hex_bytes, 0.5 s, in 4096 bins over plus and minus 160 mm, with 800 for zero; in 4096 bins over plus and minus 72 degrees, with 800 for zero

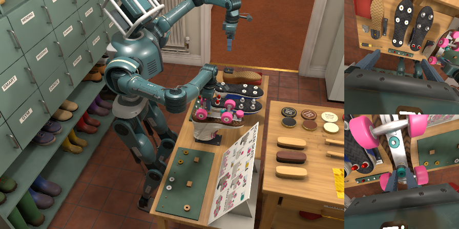R 118 1021 1209, 0 100 0, -28 0 -96, 22. L 253 822 1474, 0 100 0, -27 0 -96, 110. Base. Camera 1257, -4 66 75, 100 7 0

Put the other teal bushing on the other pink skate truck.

7FF801897800800800FD1800800800800800800000800800800
